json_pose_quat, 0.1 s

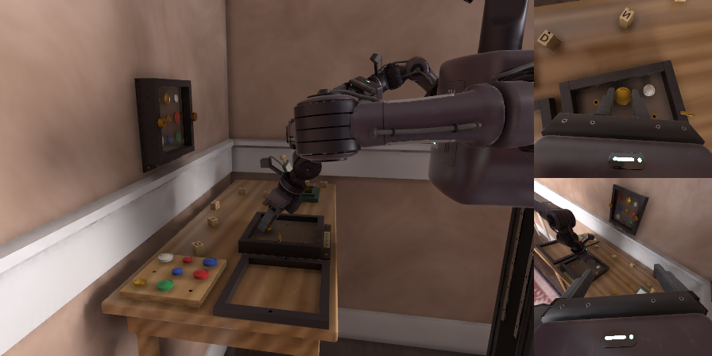R 334 -381 350, 80 48 -36, 59 -74 31, 110. L 522 -83 38, 50 -16 -85, -30 -95 0, 30. Base. Camera 368 771 383, 17 -95 -25, -98 -17 0
{"right": {"position": [0.334, -0.381, 0.350], "rotation": [0.058, -0.744, -0.353, -0.564], "gripper": 0.110}, "left": {"position": [0.522, -0.083, 0.038], "rotation": [0.040, 0.950, -0.148, 0.271], "gripper": 0.030}, "base": [0.000, 0.000, 0.000]}

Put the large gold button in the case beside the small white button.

{"left": {"position": [0.523, -0.083, 0.033], "gripper": 0.001}}
